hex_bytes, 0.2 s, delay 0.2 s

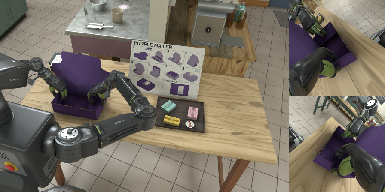R -209 986 945, -5 100 1, -98 -5 19, 35, tips 15 19 124, 24 68 125, 6 70 125, -10 40 66, -21 39 60. L -426 1007 993, -8 100 2, -97 -9 21, 3, tips 16 -37 123, 23 -55 123, 9 -55 123, -10 -43 56, -22 -42 51. Base. Camera 1051, 3 70 71, 100 -5 0

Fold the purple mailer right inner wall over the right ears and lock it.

7F97E183A8FE7F7803B678008008007F67F38028017F280080080D7FB800800800800800800800800800FFF800800800800800800800800800800800800800800800800800800
